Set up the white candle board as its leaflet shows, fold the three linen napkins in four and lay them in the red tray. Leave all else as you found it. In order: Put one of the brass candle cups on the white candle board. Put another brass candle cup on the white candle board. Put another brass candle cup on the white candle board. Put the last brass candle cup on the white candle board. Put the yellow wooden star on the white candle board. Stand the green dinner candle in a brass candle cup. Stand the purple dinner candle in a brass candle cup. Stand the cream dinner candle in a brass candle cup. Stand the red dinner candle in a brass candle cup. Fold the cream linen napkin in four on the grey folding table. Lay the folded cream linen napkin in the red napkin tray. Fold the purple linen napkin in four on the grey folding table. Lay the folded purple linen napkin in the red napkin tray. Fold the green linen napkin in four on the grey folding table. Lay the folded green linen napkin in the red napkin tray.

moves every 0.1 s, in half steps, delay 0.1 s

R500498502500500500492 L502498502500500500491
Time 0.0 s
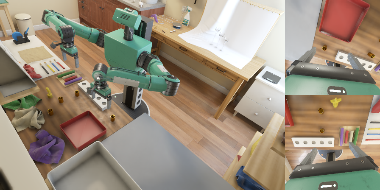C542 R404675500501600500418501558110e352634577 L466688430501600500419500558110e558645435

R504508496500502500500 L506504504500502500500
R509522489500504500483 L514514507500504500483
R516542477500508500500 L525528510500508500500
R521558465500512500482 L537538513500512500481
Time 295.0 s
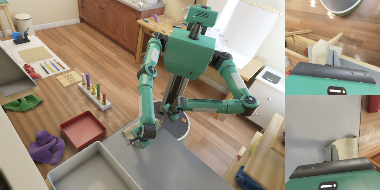C542 R520726392480594528434466567002e529654469 L565726442471594519565534432002e672655424

R502508506 L502508502
R502502506 L500504502
hold
R499498508
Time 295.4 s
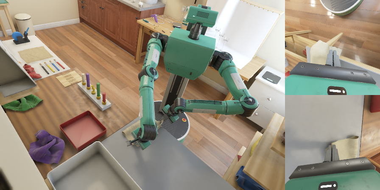C542 R521728392480594528434466567002e531656469 L565728442471594519565534432002e672656424

hold
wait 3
R501496508500500500514 L500498502500500500514
hold
hold
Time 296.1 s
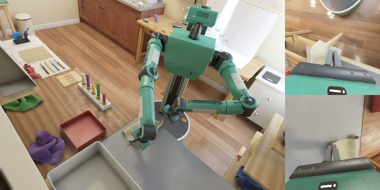C542 R521728392480594528434466567015e532656469 L565728442471594519565534432015e672656424

hold
R499498508
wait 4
R504492502 L506494496
R508488501e569534495 L513488491
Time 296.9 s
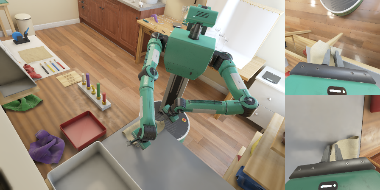C542 R521728392480594528434466567016e532656469 L565728442471594519565534432016e672656424

R512488505e564532499 L519480483
Re534518499 L521476482
L513484489
L502494498
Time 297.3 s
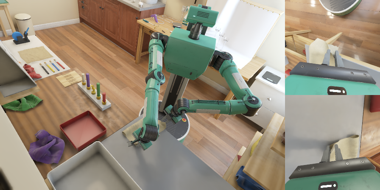C542 R522726391480594528434466567016e544662468 L569725438471594519565534432016e676654424

hold
hold
hold
hold
R500494506496500498500e434466499 L518494501500500500507
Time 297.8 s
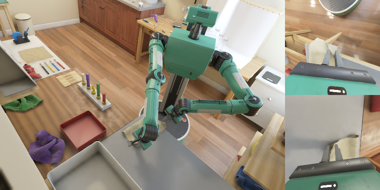C542 R522726391480594528434466567016e544662468 L569724438471594519565534432016e677654424

R501488508492500493503e383434503 L534492501500498502511
R503476512489500487500e387434516 L532490502500488504500
R507474511485500485500 L522490506498478504500
R510472505483500483500 L514492503496472506500e526490504
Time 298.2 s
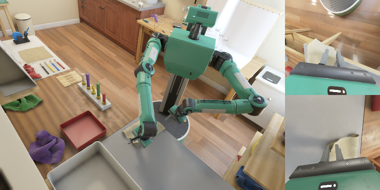C542 R523724391486596523433474569019e525650470 L575723438468593517569535437027e684654425

R510474503483500483500 L506494502495468508505
R508474505483500483500 L504496502497464508500
R503474508483500485507 L502496502497464508500
R500474526487492491500 L504496504495466508500
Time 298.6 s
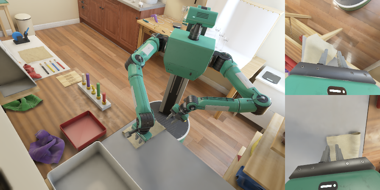C542 R525719392498599510430491571019e509642475 L577722438460591505581538455032e689652426

R497472546490484499512 L504494504495466508505
R494472554490482503500 L504494504495464508500
R492474556490480503505 L504496502495464508500
R492476556492480503500 L504496502495466508500
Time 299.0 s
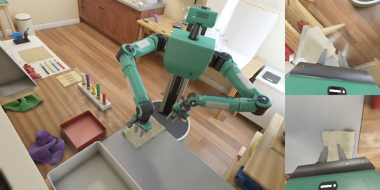C542 R524713401497600500422498563036e494633484 L578721438455589490588542476037e692654427

R492476554492482503505 L506498502495466508504
R494474554492482503500 L506498502495464508500
R494474556492482503505e461470541 L506500502495464508503
R494476556492480503500e463472541 L504500502495464508500
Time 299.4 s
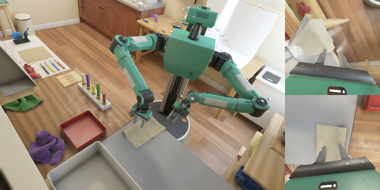C542 R522708412495600493414499551046e483626494 L579721438455586475588547499044e693659427

R494478556492480503504e463478545 L504502504495466510500
R494482556492482503500e465484545 L504504504495470512500
R496482556490482503500e467486546 L502504502495476516504
R498486556490482501500e466490548 L500506504494488524500
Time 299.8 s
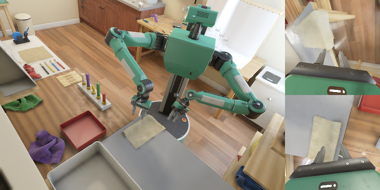C542 R521703424494599485408500538050e475620504 L580722438456581461582554518048e691665428

R500490558490484501504e469496546 L498508506492498531503
R502494558490486501500e471496546 L498510506489500535500
R502496558490486501500 L496512506489500535500
R502498558490486501500 L495514508491502535500
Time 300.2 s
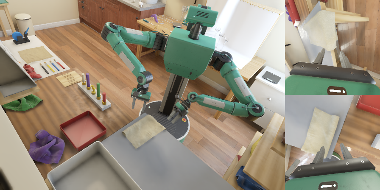C542 R521702437495597476404502526054e467618516 L579724439439566455566573517051e698675433

R502498558488486501503 L493516508491502535504
R502498558488486503500 L496516506489502535500
R504498558490486503500 L496516506489502535503
R504500558490486501500 L495516508489502535500
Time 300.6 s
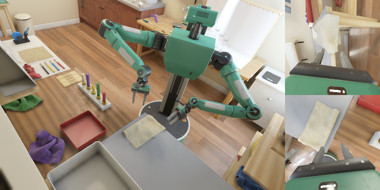C542 R521702450497594467401502515057e460619528 L577727440424544452544589512058e707687442

R502500558490486501504e478508555 L495514508489502535500
R502498558490486501500 L497514508491502535500
R504498556490486501500 L499514508491502535504
R502498550490488501500 L499512508492500531500e508554557
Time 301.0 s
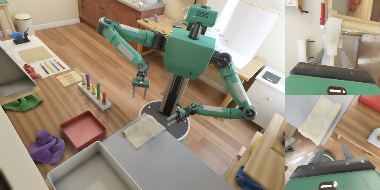C542 R522702462500591459400502504061e455621541 L576731441415519451519598505062e713702455

R503498542492490501500 L498510506492500525500e501544544
R504500530494492502500 L498506504493500519500
R503500520496494502500 L502504502495500512500
R501498510 L502500502498500506500
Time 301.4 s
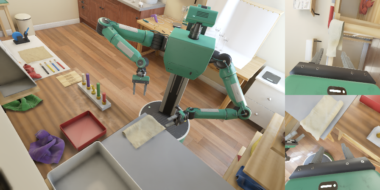C542 R522702470502588453400501497061e452625551 L576733442413501451501600500062e714712466

R502498504
hold
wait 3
R500500502
hold
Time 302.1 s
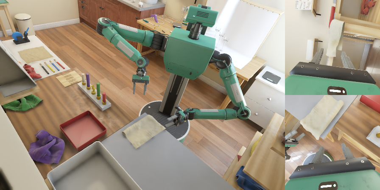C542 R522702471502588453400500496061e452626553 L576733442413500451500600500062e714713467

hold
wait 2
R506500500500500496500
R516504501501502492500
R526508502501504486500
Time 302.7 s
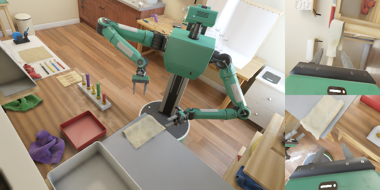C542 R522702471503588453400502496061e451626553 L576733442413500451500600500062e714713467

R534512501503504482500
R544516499506504476500
R554518500506506470500
R562518501507510464500
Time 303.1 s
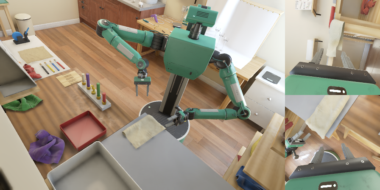C542 R531706471516588456402518500061e452629548 L576733442413500451500600500062e714713467

R572516501509512459500
R580514504514512453500
R586512504516514447500
R590506505518518443500e506542468
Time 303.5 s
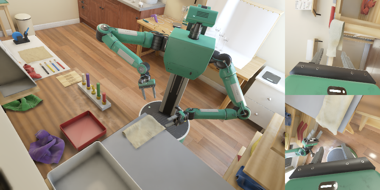C542 R545709471537584460411544510061e452635543 L576733442413500451500600500062e714713467

R594500503523520440500e507546466
R596494503525522436500e507554466
R594486501529524432500
R590476499533524428500
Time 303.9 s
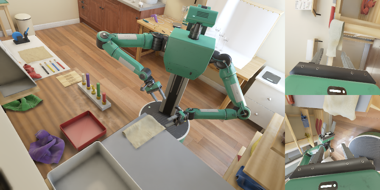C542 R565710471566566465442575532061e453645536 L576733442413500451500600500062e714713467

R583470496538526427500
R573466489540528425500
R563462485542528423500
R550460478544528421500
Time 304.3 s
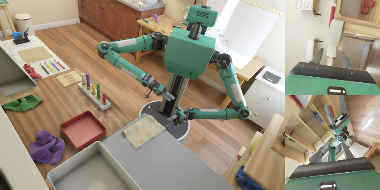C542 R585703469588528462503577564061e457666531 L576733442413500451500600500062e714713467

R536462473546528419500e527576486
R520468469548528419500e530588498
R503474464546530419500
R487482463544530419500
